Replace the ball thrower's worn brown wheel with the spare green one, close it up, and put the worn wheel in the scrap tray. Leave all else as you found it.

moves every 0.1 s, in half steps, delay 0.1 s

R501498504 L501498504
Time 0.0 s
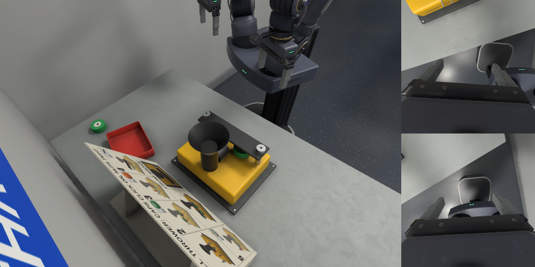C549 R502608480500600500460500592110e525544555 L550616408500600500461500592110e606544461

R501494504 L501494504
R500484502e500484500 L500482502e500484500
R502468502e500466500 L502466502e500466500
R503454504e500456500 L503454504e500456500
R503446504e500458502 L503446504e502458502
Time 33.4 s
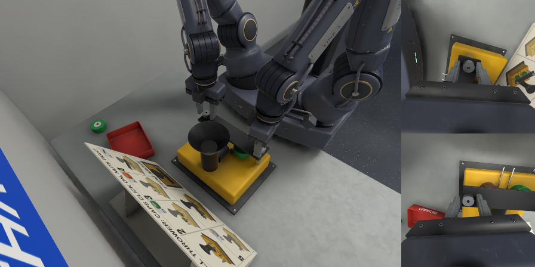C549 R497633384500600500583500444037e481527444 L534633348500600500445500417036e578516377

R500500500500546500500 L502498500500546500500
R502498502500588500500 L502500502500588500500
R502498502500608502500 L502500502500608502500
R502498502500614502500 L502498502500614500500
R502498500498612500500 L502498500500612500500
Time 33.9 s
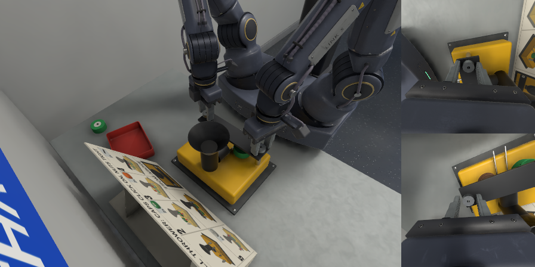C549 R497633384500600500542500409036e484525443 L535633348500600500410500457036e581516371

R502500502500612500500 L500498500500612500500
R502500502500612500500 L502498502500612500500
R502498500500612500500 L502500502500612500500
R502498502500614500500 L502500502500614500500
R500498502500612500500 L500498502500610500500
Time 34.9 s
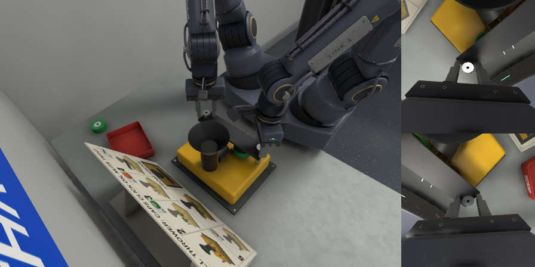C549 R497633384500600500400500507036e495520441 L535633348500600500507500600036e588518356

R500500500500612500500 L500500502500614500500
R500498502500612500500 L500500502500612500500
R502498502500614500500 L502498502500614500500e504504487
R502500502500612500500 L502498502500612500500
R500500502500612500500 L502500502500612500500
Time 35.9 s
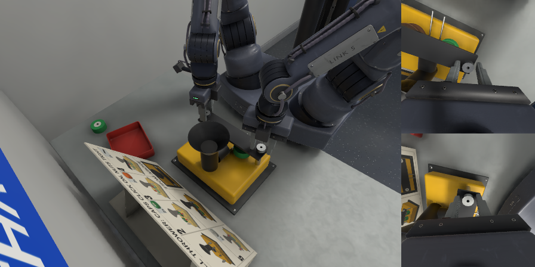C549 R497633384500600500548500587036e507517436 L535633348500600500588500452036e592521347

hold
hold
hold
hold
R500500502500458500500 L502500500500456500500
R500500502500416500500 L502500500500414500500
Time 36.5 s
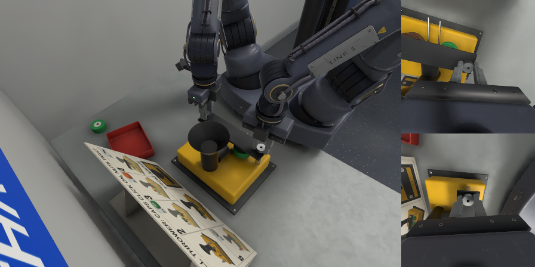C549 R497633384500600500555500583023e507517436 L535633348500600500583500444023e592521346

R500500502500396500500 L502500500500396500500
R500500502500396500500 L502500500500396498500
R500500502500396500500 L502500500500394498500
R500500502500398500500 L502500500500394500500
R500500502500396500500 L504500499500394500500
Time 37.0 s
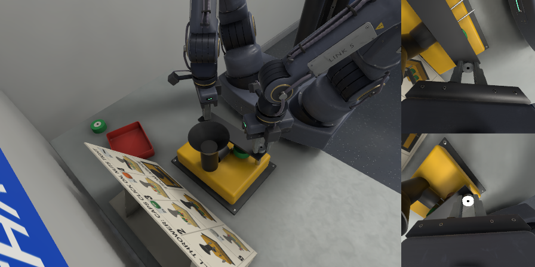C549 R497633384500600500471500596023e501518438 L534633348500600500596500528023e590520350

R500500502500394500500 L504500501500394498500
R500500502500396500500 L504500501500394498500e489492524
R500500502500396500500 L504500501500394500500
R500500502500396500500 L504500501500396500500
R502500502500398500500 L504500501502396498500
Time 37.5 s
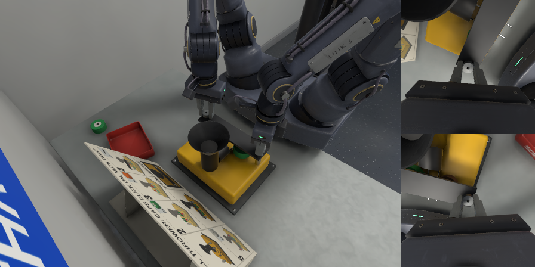C549 R497633384500600500405500530023e496520440 L534633348500600500531500595023e588518355

R502500502500398500500 L504500501502396500500
R502500502500394500500 L505500503500394500500
R502500502500398500500 L505500503500396500500
R502500502500398500500 L505500503502396500500
R502500502500394500500 L505500503502394500500
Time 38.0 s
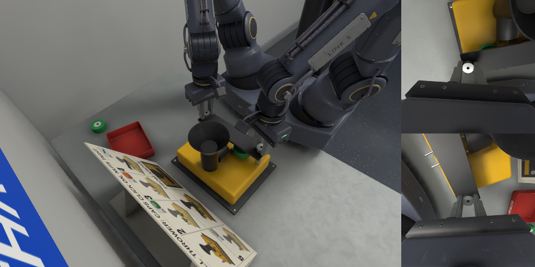C549 R497633384500600500420500440023e491521442 L534633348500600500441500581023e586517360

R502500502500396500500 L505500503500394500500
R502500502500398500500 L503500504500396500500e482496531
R502500502500404500500 L503500504502402500500
R502496502500440500500 L503498504500440500500
R502494502500476500500 L503494504500476500500
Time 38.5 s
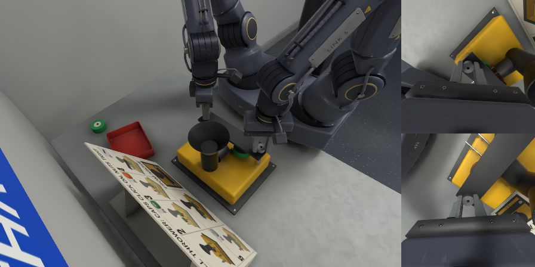C549 R497633384500600500501500400023e486524443 L534633348500600500400500499023e583516367

hold
hold
hold
R500488502 L503488504
R498478502500504500500 L504478501500502500500
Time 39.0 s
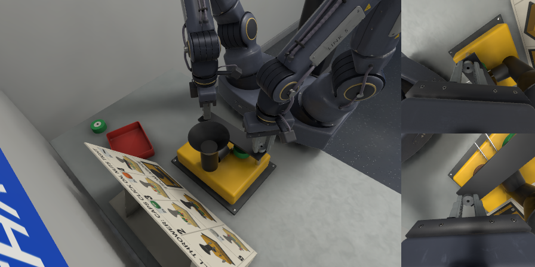C549 R497633384500600500512500401023e486524444 L535633348500600500401500488023e583516368

R489470506500516500500 L511466490500506500500
R473472510500534500500 L519462475500508500500
R452492515500560500500 L531484459500512500500
R436520519500582500500 L539518450500518500500
R428546518500596500500 L539556448500520500500
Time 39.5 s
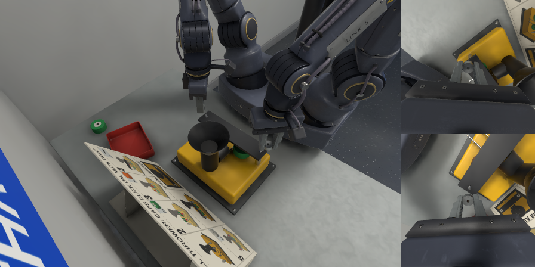C549 R491627386500600500487500401023e488522449 L538626343500600500400500493023e592515366

R428564516500602500500 L532582451500520500500
R433572511500602500500 L517592449498520500500
R435578509500604502500 L510594444498522500500
R438580507500604502500 L506594443498522500500
R442580506500600502500 L505588447500518500500
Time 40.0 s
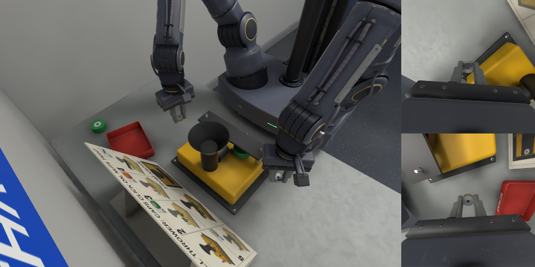C549 R472645390501600500412501452023e481527440 L545647329500600500401500513023e577521353

R450578507500590500500 L502578459500514502500
R460572506500572500500 L500566474498510502500
R476558503500546502500 L502546488
R490542501498520502500 L502528498
R498524502 L502512502
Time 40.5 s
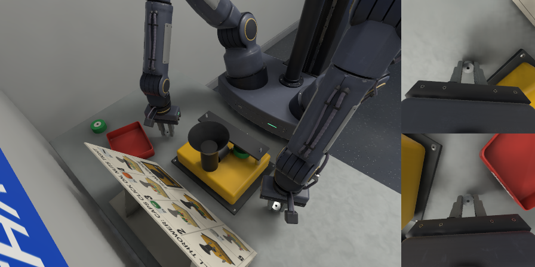C549 R460665391500600501402500521023e474537426 L545667319500600500403500524023e565534338

R500512502
hold
R502500500
R502500502500500500500
hold
R502500502500500500514 L502500502500500500515
R502500502500500500513 L502500502500500500513
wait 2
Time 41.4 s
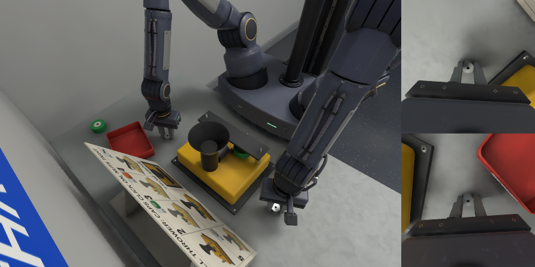C549 R459668391500600500403500524023e472539423 L545668319500600500403500524023e564535337

hold
hold
hold
hold
R500488500 L500488502
R502474500500502500540 L500474502500500500506
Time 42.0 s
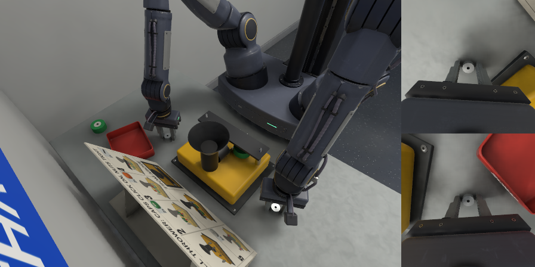C549 R460668391500600500403500524036e472539423 L545668319500600500403500524036e563535337

R510454499500514500500 L506452501
R522440495500532500500 L513432504496498501500
R535428489500560500500 L523410505492494501500
R548424485500582500500 L529398508490492501500
R556422482500594500500 L533394507490492501500
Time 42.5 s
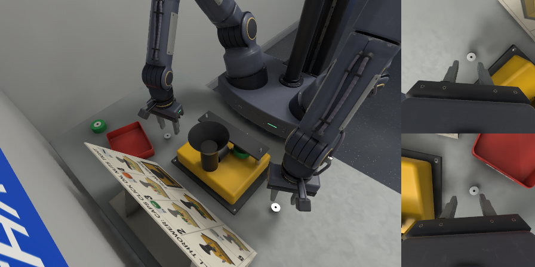C549 R465654389500600500416500554057e481531428 L548651320499600496402500521042e574525346

R562422479500602500500 L536392509490492501500
R564424481500604500500 L536402509490492501500
R566430483500602500500 L529418508490492501500
R573440486500604498500 L521446503
R579450487500602498500 L510470501496498499500
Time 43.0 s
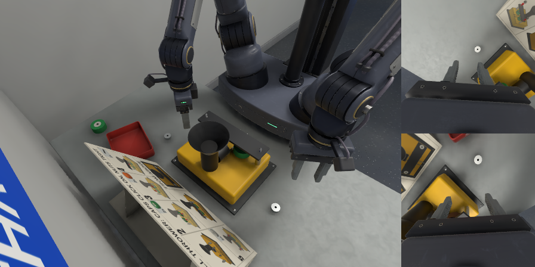C549 R482634383499600500494500600076e501519433 L557626322497599487401499515042e604516362

R581460487500598500500 L504488499498498498500
R577470487500590500500
R561480491500568500500
R540490494500542500500 L500498502
R520496497500522498500
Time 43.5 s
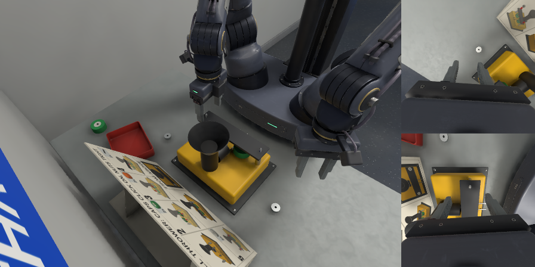C549 R500625380499600500565500576076e515515437 L558624322498599487401500514042e610516362

hold
R500498502500500500500
hold
hold
R500506502
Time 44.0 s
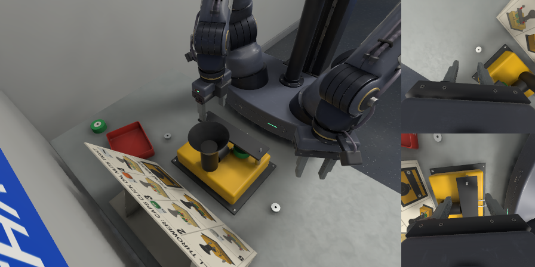C549 R502625379500600500569500572076e517515437 L557624322498599487401500514042e610516362

R500514502
R501526504
R501536504
R500538502
R500534502500500500460
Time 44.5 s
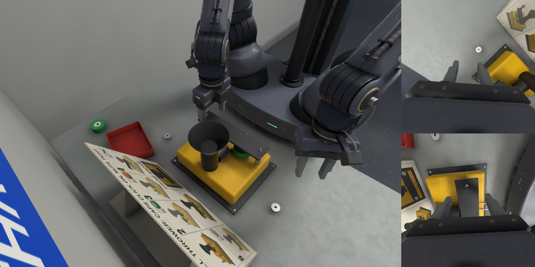C549 R502632380500600500569500572076e517516432 L557624322498599487401500514042e610516362

R500524502500498500460
R500514502498498500460
hold
R501500504500500500460
R502498502500500500490
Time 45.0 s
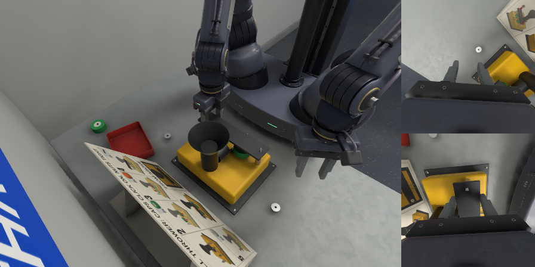C549 R502637380500600500569500573053e516517427 L557624322498599487401500514042e610516362

R502498502500500500490
R500500502500500500490
hold
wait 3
R500492502
R500482502 L499498504
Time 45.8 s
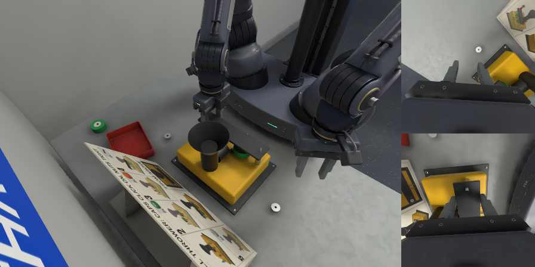C549 R502637380500600500569500573053e516517427 L557624322498599487401500514042e610516362

R502470502 L490498516
R501460504 L478500531
R490458514 L459502554
R474466528 L441504571
R455478551 L429504585
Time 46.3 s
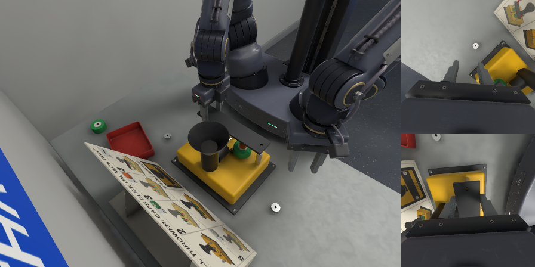C549 R501629380500600500569500573053e516515435 L553624328498599486401500514042e607516363

R437490569 L427504587
R428496579 L427504587
R423500584 L425506587
R421500586 L423508587
R421500584 L421510584e424508551
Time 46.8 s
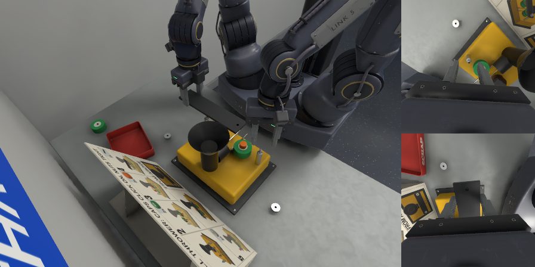C549 R484626398500600500569500573053e509515451 L533626350499599486401501514042e590514371

R425500581 L420512580
R426506579 L419514574
R431524572 L426516565
R438546561 L439514553
R448570548 L468506529
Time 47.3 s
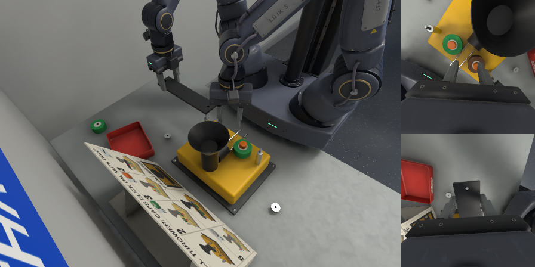C549 R464629419500600500569500573053e504516460 L512630371499599486401501514042e570518384

R455588541
R461598536 L502498498
R464598533
R469590527
R477582521 L504500501
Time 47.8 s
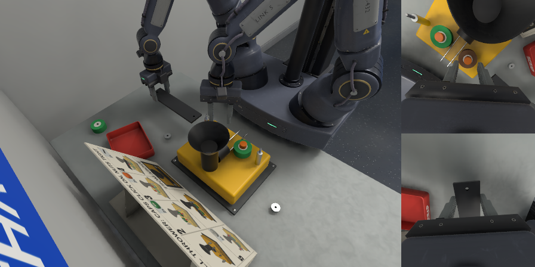C549 R451652430500600501569499573053e486524440 L507631374498599486401500514042e566520386

R488564512
R497542505
R502524500
R502510500
R502504500
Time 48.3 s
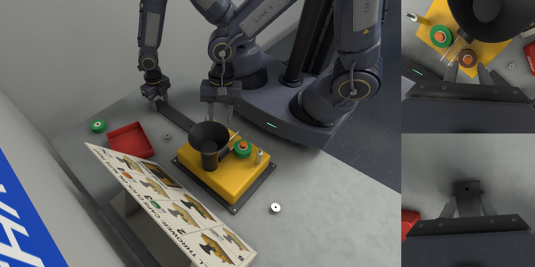C549 R447668433500600500569500573053e472535437 L507631374498599486401500514042e566520386

hold
hold
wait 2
L504498497
hold
hold
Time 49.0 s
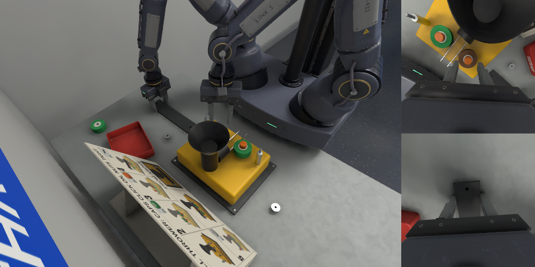C549 R447669433500600500569500573053e471535437 L507631374498599486401500514042e566520386

hold
R504500499500502500515
hold
hold
hold
R502498500
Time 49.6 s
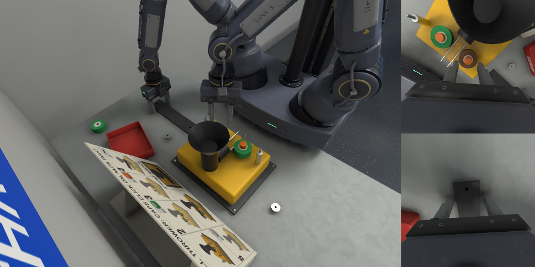C549 R448669433500600500569500572068e471535437 L508631374498599486401500514042e566520386

hold
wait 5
R504488499500498500500 L502504500
R504476497500496500500 L502512500
R509460491500482502500 L504524499
R516448484500460502500 L504532499
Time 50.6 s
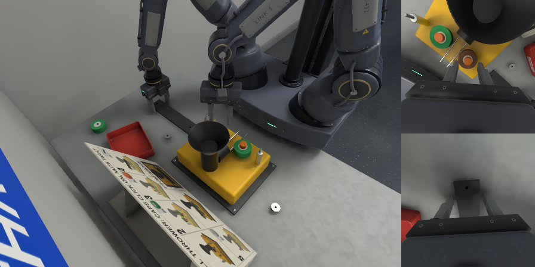C549 R448666433500600500568500573068e473534437 L507632374498599486401500514042e565520386

R526438472503434504500 L502536500
R533438463503414506500 L502532500500500502460
R538436456501402506500 L502524500500500502460
R538436456501400506500 L502512502500500500460
R538436454501398506500 L502504502
